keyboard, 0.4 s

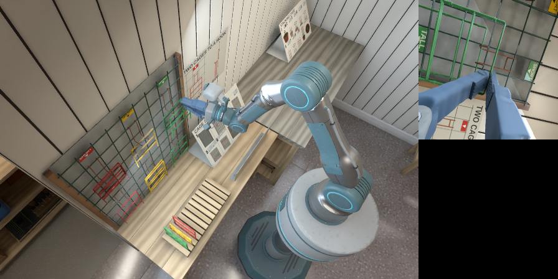R -84 898 699, -93 0 38, 0 -100 0, 2. Base. Camera 1467, 2 87 50, 100 -2 0

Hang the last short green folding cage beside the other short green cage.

> a19 f16 w12 e1 x2
